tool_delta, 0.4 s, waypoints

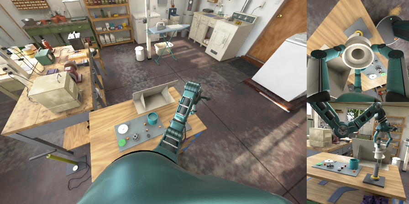R 244 584 422, -1 100 0, -71 0 -71, 74, tips 0 -44 152, 40 23 152, -39 23 152. Base. Camera 1713, 0 78 63, 100 0 0

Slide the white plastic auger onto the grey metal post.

R501500583501500500485t500517496i478488494m521488494
